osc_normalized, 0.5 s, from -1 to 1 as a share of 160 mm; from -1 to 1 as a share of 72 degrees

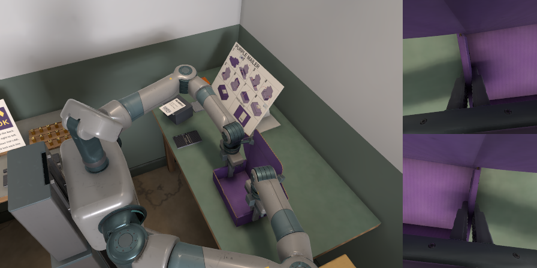R 527 -182 38, 0 -1 -100, -6 -100 1, 9. L 540 48 17, 1 -1 -100, -6 -100 1, 9. Base. Camera 118 -611 1118, 27 62 -74, 91 -41 -1

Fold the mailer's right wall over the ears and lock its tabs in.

[0.001, -0.004, -0.115, 0.000, 0.000, 0.000, 0.88, -0.002, -0.002, 0.002, 0.000, 0.000, 0.000, 1.00, 0.000, 0.000, 0.000]
